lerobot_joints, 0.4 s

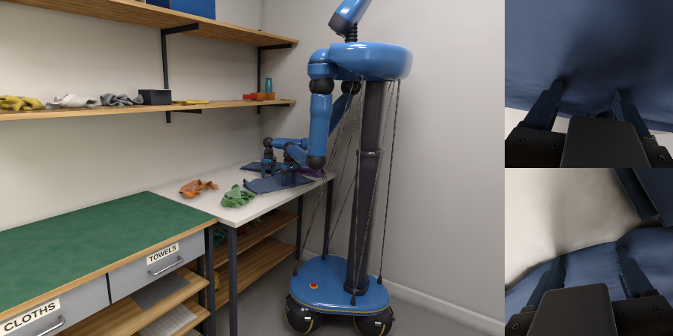R joints -19 21 69 0 -91 40, 537 -59 817, 0 0 -100, -35 -94 0, 70. L joints -37 -4 102 0 -98 17, 341 15 817, -1 1 -100, -36 -93 0, 70. Torso joints 735. Base. Camera -503 1609 1383, 56 -79 -25, -82 -58 1
{"right_j1.pos": -19.0, "right_j2.pos": 21.2, "right_j3.pos": 69.3, "right_j4.pos": -0.1, "right_j5.pos": -90.8, "right_j6.pos": 39.6, "right_grip.pos": 74, "left_j1.pos": -37.5, "left_j2.pos": -4.1, "left_j3.pos": 101.7, "left_j4.pos": 0.0, "left_j5.pos": -98.2, "left_j6.pos": 16.7, "left_grip.pos": 75, "t1.pos": 735.4, "forward.pos": 0.0, "left.pos": 0.0, "turn_left.pos": 0.0}

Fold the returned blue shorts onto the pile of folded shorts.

{"right_j1.pos": -19.0, "right_j2.pos": 21.2, "right_j3.pos": 68.9, "right_j4.pos": -0.1, "right_j5.pos": -90.3, "right_j6.pos": 39.6, "right_grip.pos": 74, "left_j1.pos": -37.5, "left_j2.pos": -4.0, "left_j3.pos": 101.3, "left_j4.pos": 0.0, "left_j5.pos": -97.8, "left_j6.pos": 16.7, "left_grip.pos": 75, "t1.pos": 735.3, "forward.pos": 0.0, "left.pos": 0.0, "turn_left.pos": 0.0}
